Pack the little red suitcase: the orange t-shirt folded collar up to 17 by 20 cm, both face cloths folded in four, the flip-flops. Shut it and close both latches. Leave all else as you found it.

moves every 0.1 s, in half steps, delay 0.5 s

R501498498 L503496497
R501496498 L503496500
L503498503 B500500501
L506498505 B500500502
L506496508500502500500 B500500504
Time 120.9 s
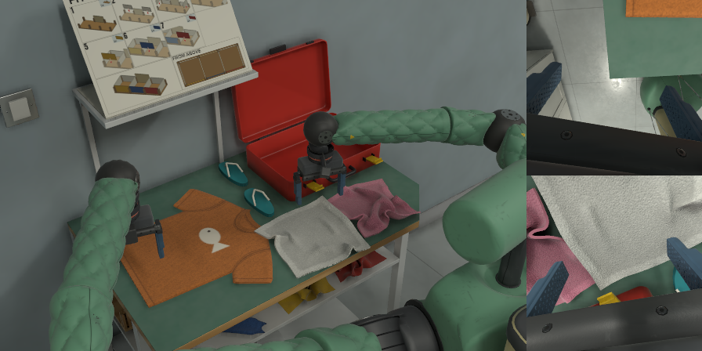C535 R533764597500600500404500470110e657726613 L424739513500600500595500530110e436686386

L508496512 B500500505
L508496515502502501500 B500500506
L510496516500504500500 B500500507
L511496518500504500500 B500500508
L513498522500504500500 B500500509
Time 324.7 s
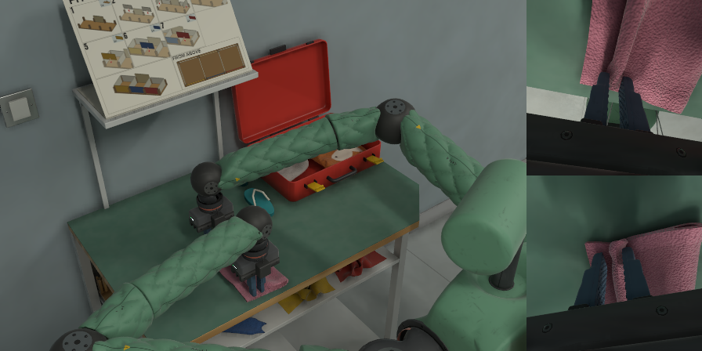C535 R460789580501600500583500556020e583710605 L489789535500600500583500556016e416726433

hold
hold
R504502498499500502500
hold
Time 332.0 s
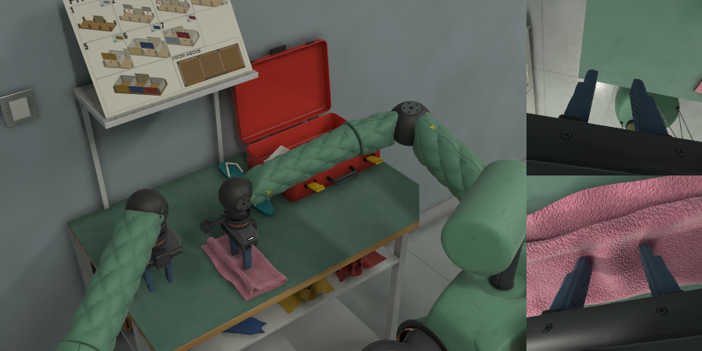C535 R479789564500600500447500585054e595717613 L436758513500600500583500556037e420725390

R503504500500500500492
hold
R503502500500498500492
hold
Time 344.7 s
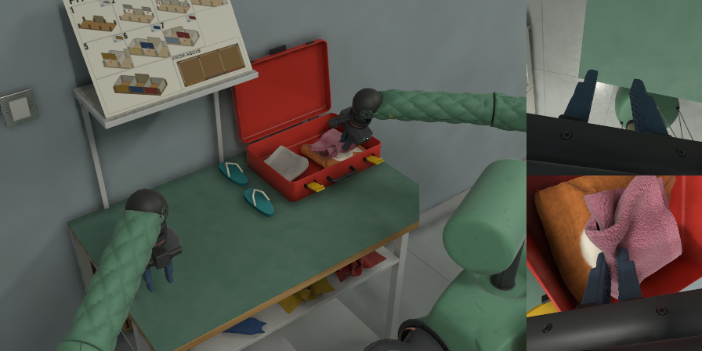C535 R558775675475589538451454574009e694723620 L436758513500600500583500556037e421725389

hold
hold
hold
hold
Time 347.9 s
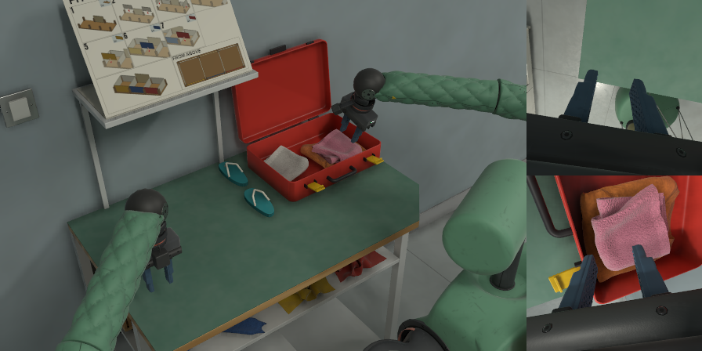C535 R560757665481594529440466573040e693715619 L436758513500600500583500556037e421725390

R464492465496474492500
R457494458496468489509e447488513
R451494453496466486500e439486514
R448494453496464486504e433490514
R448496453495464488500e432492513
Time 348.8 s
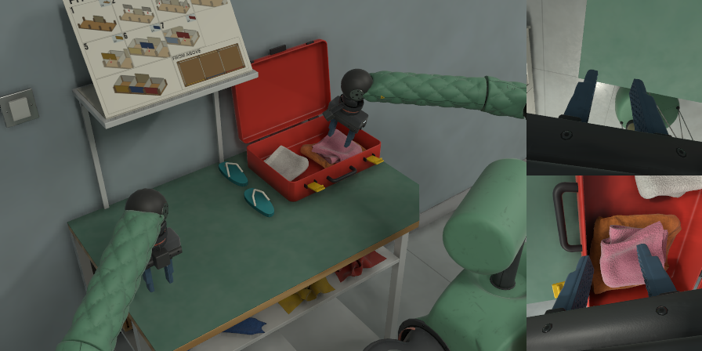C535 R549756655484596522421475555053e681711622 L436758513500600500583500556037e421725389

R447498460496466489504
R447500460496464492500
R447504460497462495503e429502503
R444508463497462495500
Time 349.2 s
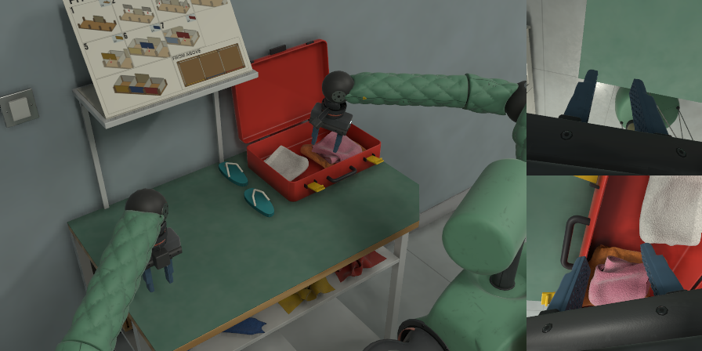C535 R537756646489598516407484533060e668709623 L436758513500600500583500556037e421725390

R443510465497462495503
R442516464495462496500
R443518468495464496503
R443522468497464495500
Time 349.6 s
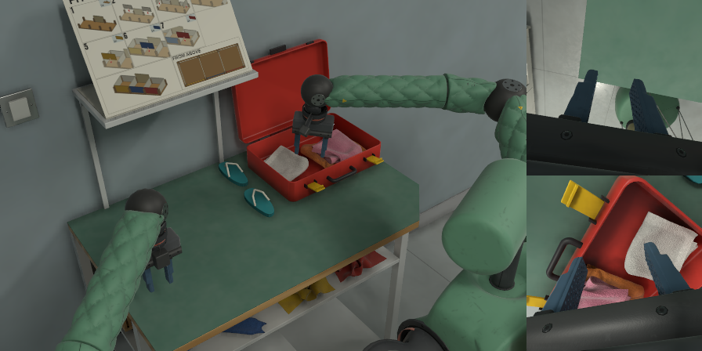C535 R526757638493599510401492509067e655709624 L436758513500600500583500556037e421725390

R441522468497462495503
R441526468497462495500e418516491
R442526472497464495500
R453522476498472496500
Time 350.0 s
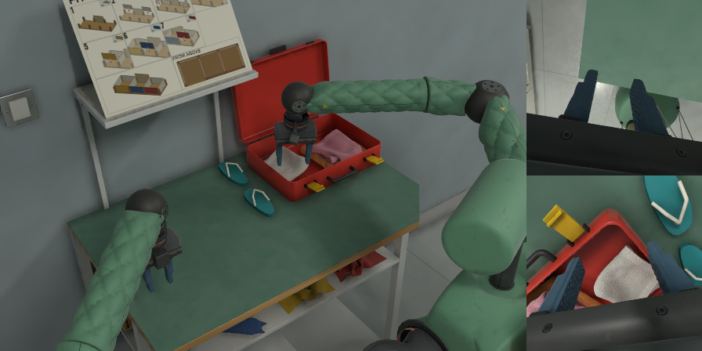C535 R513760630494600505402496481073e642711624 L436758513500600500583500556037e421725390

R466516482497478497500
R485506493
R497500497500496500500
hold
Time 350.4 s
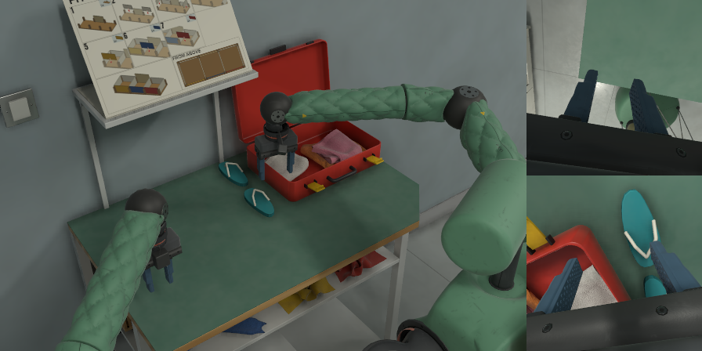C535 R501766624498600502410499456076e627713623 L436758513500600500583500556037e421725390

hold
R500506506
R494518513499502502497
R490532521499504502500
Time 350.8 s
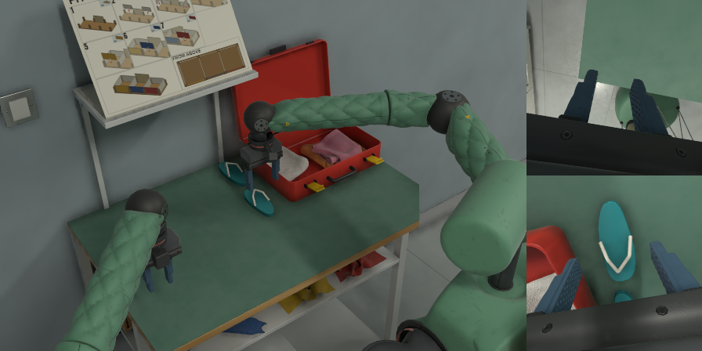C535 R494769621500600500417500445076e622714622 L436758513500600500583500556037e421725390

R491540523500506500500
R490542521502506501500
R491546516502506501500
R495548512500506500500
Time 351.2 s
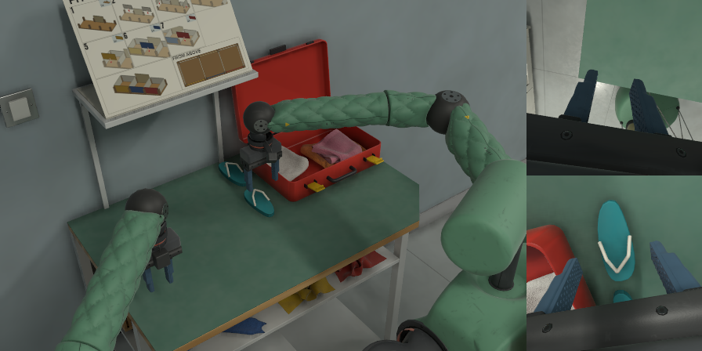C535 R494769621500600500417500444076e621715622 L436758513500600500583500556037e421725390

R499548507500504500500
R502540504
R502528501502502501500
R502512501
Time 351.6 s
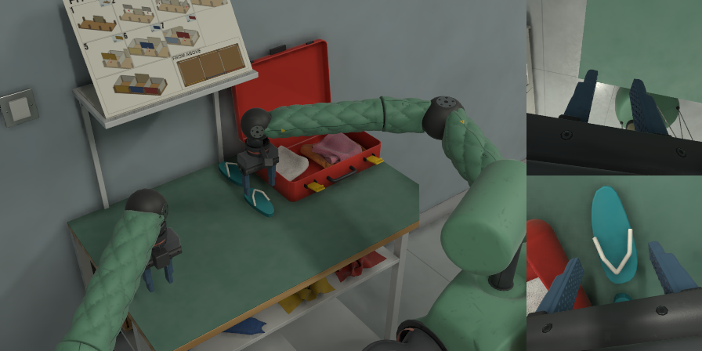C535 R491777626500600500415500447073e619719622 L436758513500600500583500556037e421725390

hold
hold
hold
R503496500500500500497
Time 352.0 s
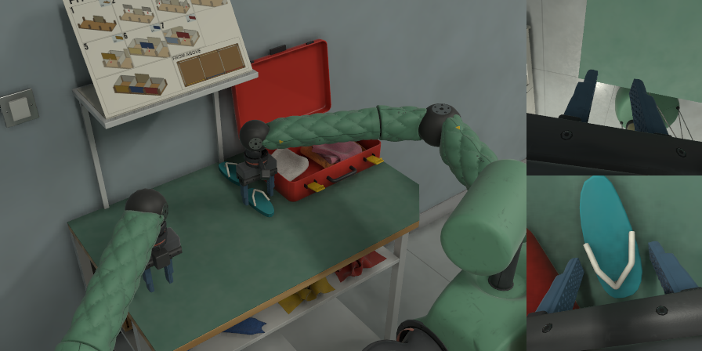C535 R490788628500600500414500450073e618725622 L436758513500600500583500556037e421725390

hold
hold
R501498498500500500497
hold
R503498497500500500497
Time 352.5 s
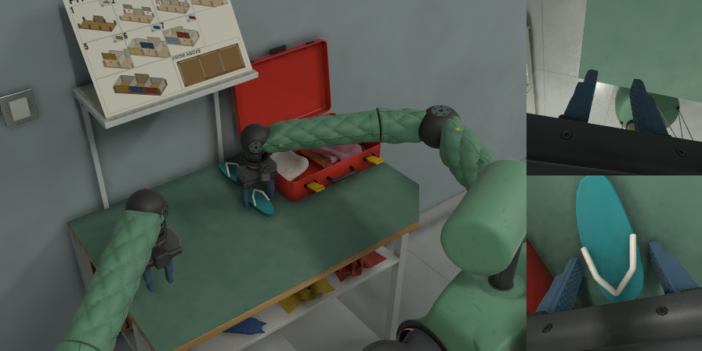C535 R490790628500600501413500450073e617726622 L436758513500600500583500556037e421725390

R504496498
R503496500500500500497
hold
R503496500500500500497
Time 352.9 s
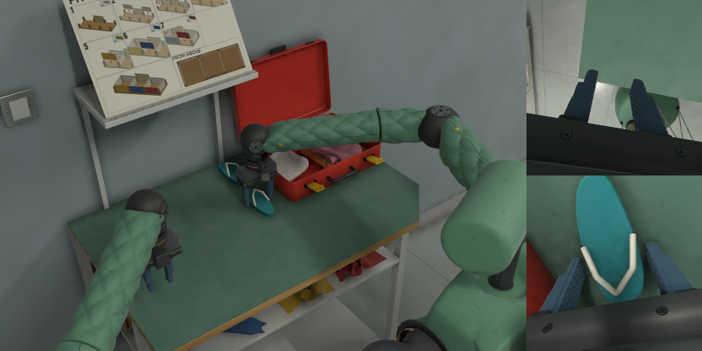C535 R490790628500600501413500450067e617726622 L436758513500600500583500556037e421725390

hold
R503496500499500502497
R501498498
R503498500500500500497
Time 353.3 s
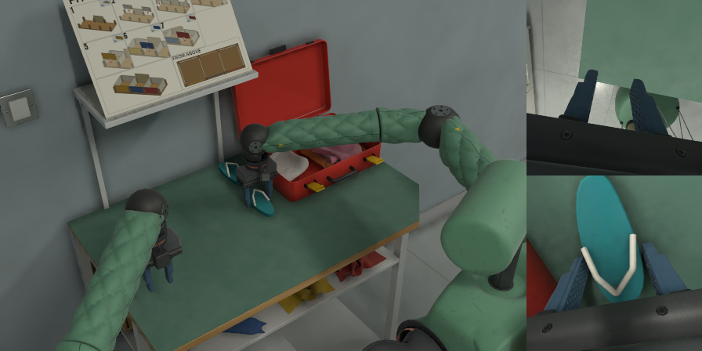C535 R490790628500600501413500450061e617726622 L436758513500600500583500556037e421725390

hold
hold
R501498498500500500497
hold
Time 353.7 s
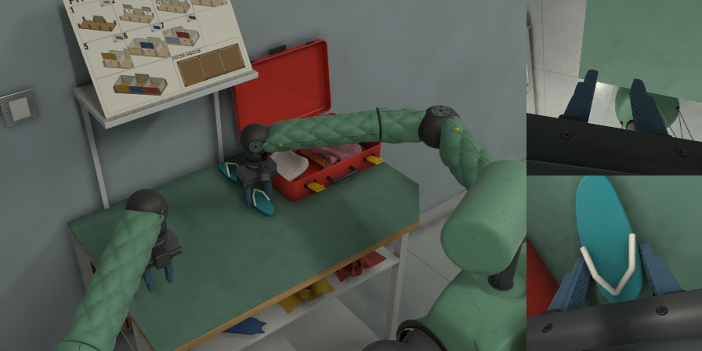C535 R490790628499600500413500450055e617726622 L436758513500600500583500556037e421725390

R503498500500500500497
hold
hold
R504482495500500500497
R505462494e488484495
